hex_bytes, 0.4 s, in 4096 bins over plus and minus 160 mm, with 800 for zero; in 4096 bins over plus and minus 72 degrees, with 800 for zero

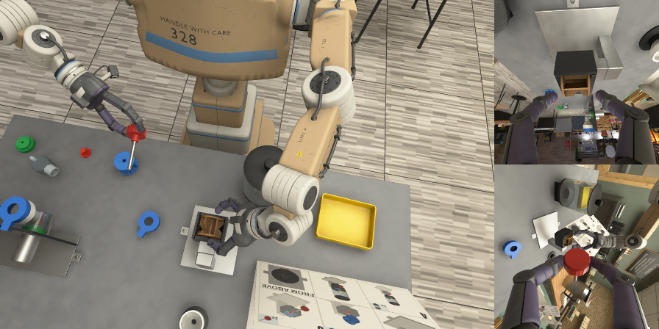R -224 619 325, 71 47 -52, 54 -84 -3, 32, tips 0 -25 145, 0 24 146. L -47 743 140, -60 79 11, -18 0 -98, 60, tips 0 38 146, 0 -38 147. Base. Camera 1740, 3 93 37, 100 -3 0

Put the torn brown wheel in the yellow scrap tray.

800800800800800800DDE8008008008008008007F47FA8E0800800800A4E8007B6800800844801800800800
